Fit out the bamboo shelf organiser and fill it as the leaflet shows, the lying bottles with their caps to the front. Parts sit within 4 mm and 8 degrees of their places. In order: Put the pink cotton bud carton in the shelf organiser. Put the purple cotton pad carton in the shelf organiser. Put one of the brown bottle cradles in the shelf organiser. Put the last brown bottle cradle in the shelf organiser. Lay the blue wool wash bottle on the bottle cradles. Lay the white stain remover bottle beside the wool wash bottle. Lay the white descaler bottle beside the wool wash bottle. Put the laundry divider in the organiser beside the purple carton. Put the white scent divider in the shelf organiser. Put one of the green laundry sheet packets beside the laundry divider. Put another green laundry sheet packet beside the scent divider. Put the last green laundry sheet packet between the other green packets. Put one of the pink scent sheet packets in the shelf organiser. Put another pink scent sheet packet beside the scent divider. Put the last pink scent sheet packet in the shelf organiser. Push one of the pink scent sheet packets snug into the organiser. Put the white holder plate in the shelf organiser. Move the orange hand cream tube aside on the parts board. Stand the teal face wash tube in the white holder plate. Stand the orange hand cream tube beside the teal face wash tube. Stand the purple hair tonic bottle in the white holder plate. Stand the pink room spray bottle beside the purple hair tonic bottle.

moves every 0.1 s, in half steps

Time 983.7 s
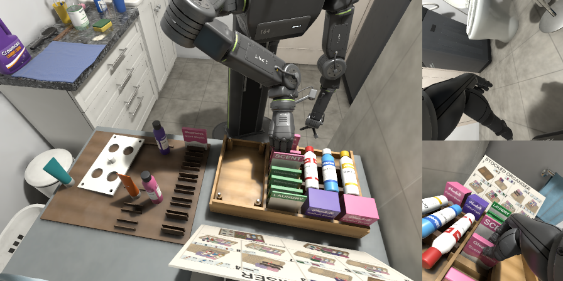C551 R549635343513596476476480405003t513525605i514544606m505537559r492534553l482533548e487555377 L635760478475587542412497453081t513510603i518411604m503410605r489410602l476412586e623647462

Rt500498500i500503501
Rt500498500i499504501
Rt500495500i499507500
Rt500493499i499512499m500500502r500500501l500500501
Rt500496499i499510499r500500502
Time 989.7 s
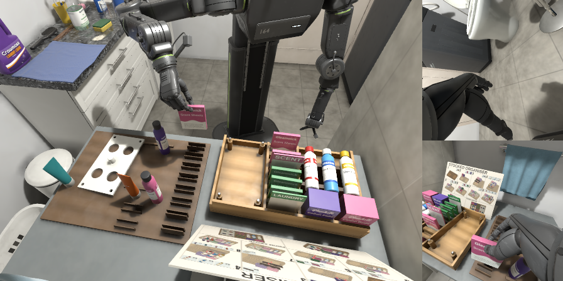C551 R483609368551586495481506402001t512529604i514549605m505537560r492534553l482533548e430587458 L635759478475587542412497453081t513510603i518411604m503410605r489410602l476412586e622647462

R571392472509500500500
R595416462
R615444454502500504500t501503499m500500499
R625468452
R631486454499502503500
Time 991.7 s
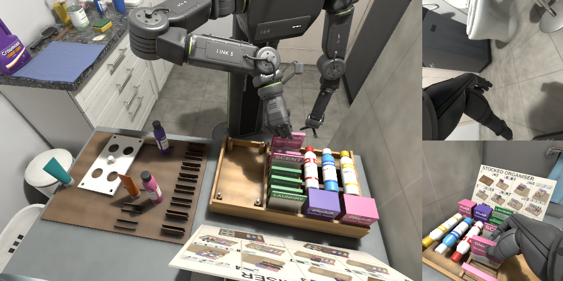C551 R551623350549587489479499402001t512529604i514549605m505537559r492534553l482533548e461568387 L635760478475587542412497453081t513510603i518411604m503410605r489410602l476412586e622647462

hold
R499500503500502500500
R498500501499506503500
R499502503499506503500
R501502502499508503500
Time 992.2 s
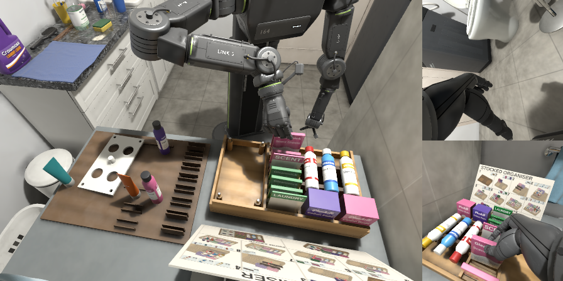C551 R551623350548587488477499403001t512529604i514549605m505537559r492534553l482533548e462568386 L635760478475587542412497453081t513510603i518411604m503410605r489410602l476412586e622647462

R501502502499506503500
R499504503499506503500
R499510503499504503500
R499520503
R501526502
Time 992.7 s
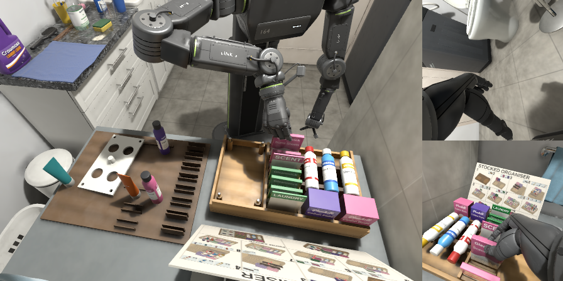C551 R550625350546588485474498404001t512529604i514549605m505537559r492534553l482533548e464569385 L635760478475587542412497453081t513510603i518411604m503410605r489410602l476412586e622647462

R501528502
R501526502
R499524503
R499516503
R499508503
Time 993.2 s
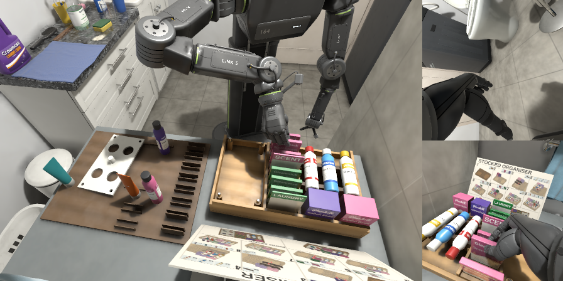C551 R551631350546588485473498404001t512529604i514549605m505537559r492534553l482533548e464573385 L635760478475587542412497453081t513510603i518411604m503410605r489410602l476412586e622647462

hold
hold
hold
R501508502
R501518502500498500500e505502496
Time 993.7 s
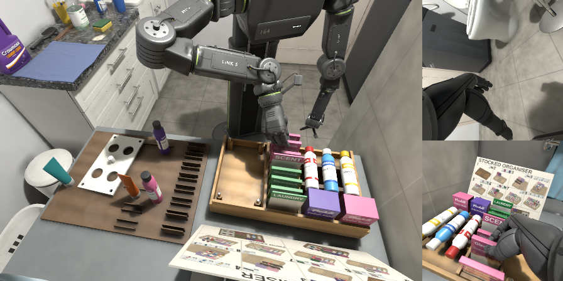C551 R551632350546588485473498404001t512529604i514549605m505537559r492534553l482533548e464573385 L635760478475587542412497453081t513510603i518411604m503410605r489410602l476412586e622647462

R503522501
R503518501
hold
Rt501502500
R498500501t500501500i500499500
Rt500499500i500501500
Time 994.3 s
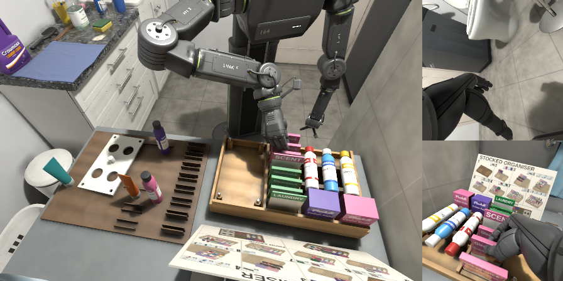C551 R551635350546588486474498403001t513529604i514549605m505537559r492534553l482533548e465574384 L635760478475587542412497453081t513510603i518411604m503410605r489410602l476412586e623647462

Rt500499500i500502500
Rt500498500i500502500
Rt500497500i500503500
Rt500494500i500506500m500500501
Ri499506500m500500502r500500501l500500501
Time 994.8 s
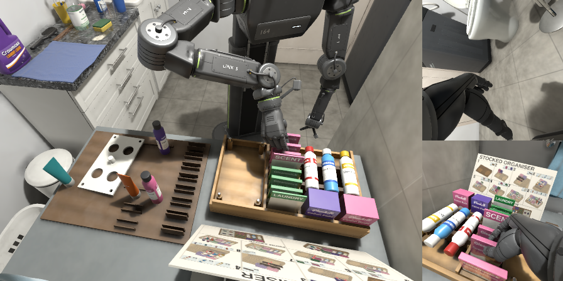C551 R551635350546588486474498403007t513525604i514552605m505537559r492534553l482533548e465574384 L635760478475587542412497453081t513510603i518411604m503410605r489410602l476412586e623647462

Rt500496500i499505500r500500502
Rm500500502
R501496502l500500502
R501478502m500500501r500499501
R501458502
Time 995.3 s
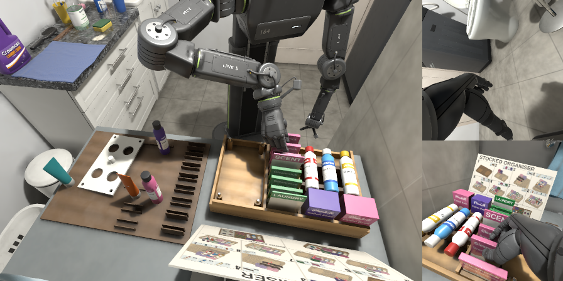C551 R551634350546588486474498403013t513522604i513557605m505537562r492534555l482533550e465574384 L635760478475587542412497453081t513510603i518411604m503410605r489410602l476412586e623647462

R499432503m500500501
R500420504
R500422504e493458508
R502436504
R501460502
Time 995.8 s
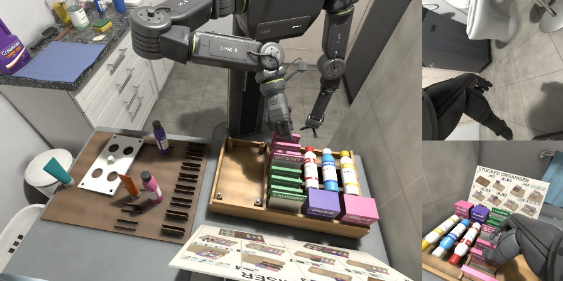C551 R551620350546588486474498403013t513521604i513557605m505537562r492533555l482533550e463566386 L635760478475587542412497453081t513510603i518411604m503410605r489410602l476412586e623647462

hold
hold
hold
R501498502
hold
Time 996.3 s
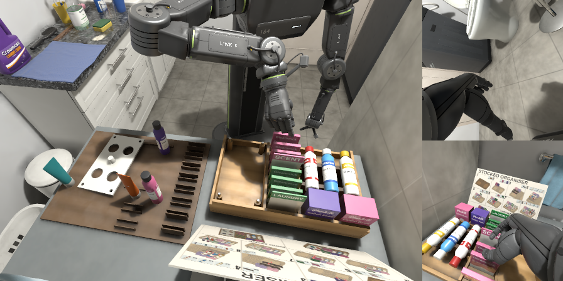C551 R551618350546588486474498403013t513521604i513557605m505537562r492533555l482533550e463565386 L635760478475587542412497453081t513510603i518411604m503410605r489410602l476412586e623647462

hold
R501488508t500501500i500499500
R503480516t500505500i500495500
R504490533501494497500
R507516545502490495500t500504500i500495500
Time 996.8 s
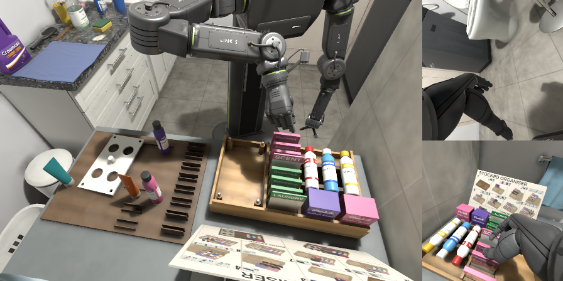C551 R551616352546588486475498403008t513525604i513554606m505537562r492533555l482533550e463564386 L635760478475587542412497453081t513510603i518411604m503410605r489410602l476412586e623647462

R506548548502490495500t500504500i500495500
R506568541t500504500i500495500e504536494
R503568527t500504500i501494500e507534492
R504554514t500504500i501494500e508526494
R501532506t500504500i501494500e505516496
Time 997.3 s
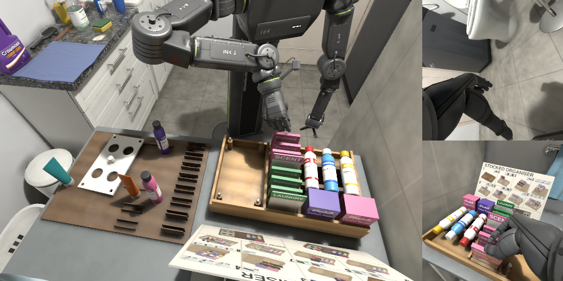C551 R552627359549587489479500402000t513530604i514547606m505537562r492533555l482533550e463571386 L635760478475587542412497453081t513510603i518411604m503410605r489410602l476412586e623647462

Rt500504500
R499504503t500504500i500497499
Rt500505500
Rt500504499i500496499m500500499r500500499l500500499
Ri500497499m500500498
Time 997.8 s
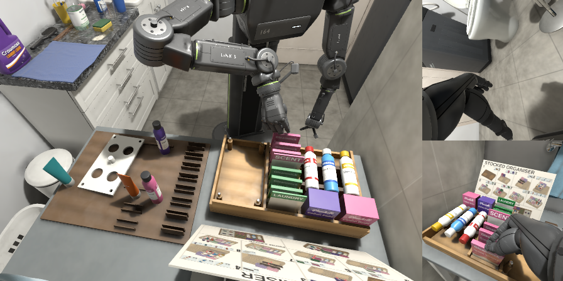C551 R552629360549587489479500402000t513533605i514542605m505537562r492533555l482533550e463572386 L635760478475587542412497453081t513510603i518411604m503410605r489410602l476412586e623647462

Ri500498500
R501498502t501505499i501496499l500500499
R500502500500498500500m500500499r500501499
R501508497m500500499l500500499
R498512496t500504499i500497499r500501499
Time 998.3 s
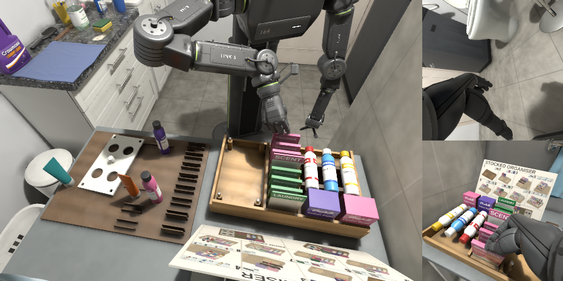C551 R552630359549587490480500402000t513533605i515542605m505537560r492534554l482533548e463572386 L635760478475587542412497453081t513510603i518411604m503410605r489410602l476412586e623647462

R499512498
R500510500
Rt500503498
R500502500i501497499
R499500498t501504499
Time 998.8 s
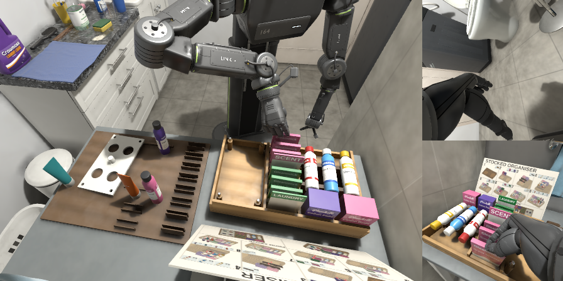C551 R552632359549587490480500402000t512533604i514543605m505537560r492535553l482533548e463573385 L635760478475587542412497453081t513510603i518411604m503410605r489410602l476412586e623647462

R498500495i501496499
R498498495
R498498495t500504499l501500499
R498498495m500500499r500500499
R498500495i500496499
